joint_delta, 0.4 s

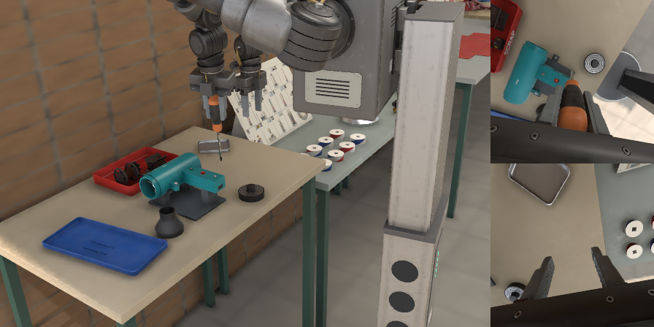R joints 89 44 -114 107 -66 -6 -17, 469 -317 154, -1 2 -100, -20 -98 -1, 56. L joints 111 2 -120 117 -48 0 -63, 417 5 265, 5 -16 -99, -100 -8 -4, 29. Torso joints 886. Base. Camera -276 1201 791, 41 -80 -44, -90 -44 -4

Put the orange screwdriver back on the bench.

R521502552464499679640500 L422512531518518332925471 T498 B500500500
